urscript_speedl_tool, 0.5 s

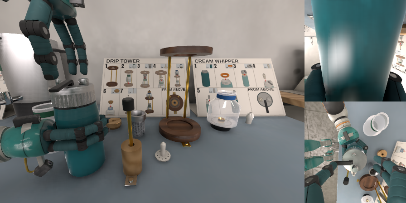R -161 5 226, 0 100 1, -21 -1 98, 88, tips 0 -53 145, 12 52 147, -12 52 147. L -122 129 247, 85 1 53, -53 -1 85, 32, tips 0 27 144, 12 -22 144, -12 -22 144. Base. Head -10 17. Camera 229, 0 30 95, 100 0 0

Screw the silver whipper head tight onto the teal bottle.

speedl(in_tool([0.001, -0.007, 0.000, 0.01, -0.01, -2.17]), a=5) # right
rq_move(77) # right
set_thumb([0.000, 0.000, 0.000]) # right
set_index([0.000, 0.000, 0.000]) # right
set_middle([0.000, 0.000, 0.000]) # right
speedl(in_tool([0.000, 0.000, 0.000, 0.00, 0.00, 0.00]), a=5) # left
rq_move(219) # left
set_thumb([0.000, 0.000, 0.000]) # left
set_index([0.000, -0.003, 0.002]) # left
set_middle([0.000, 0.000, 0.000]) # left
set_base([0.000, 0.000, 0.000])
set_head([0.00, 0.00])
